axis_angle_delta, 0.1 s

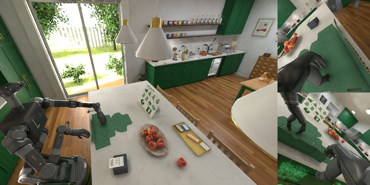R 407 -141 88, 27 -3 -96, 96 -10 27, 62, tips 16 9 124, 21 86 125, 4 86 125, -12 86 122, -28 88 109. L 571 50 17, 0 0 -100, -30 95 0, 28, tips 16 -24 124, 21 -65 124, 4 -68 124, -12 -70 122, -28 -72 109. Base. Camera 658 -1024 1042, 29 80 -53, 94 -35 -1

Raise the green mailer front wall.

right position: -0.2 -0.2 -0.2; rotation: -0.43 0.78 -0.45 1.0; gripper: 6.2; thumb: 0.0 0.0 0.0; index: 0.1 0.0 0.0; middle: 0.0 0.0 0.0; ring: 0.0 0.0 0.0; little: 0.0 0.0 0.0
left position: -0.3 0.1 -1.5; rotation: -0.04 0.90 -0.42 0.3; gripper: 1.3; thumb: 0.0 -0.5 0.0; index: 0.0 -0.1 0.1; middle: 0.0 0.0 0.0; little: 0.0 -0.1 0.0
base: 0.0 0.0 0.0
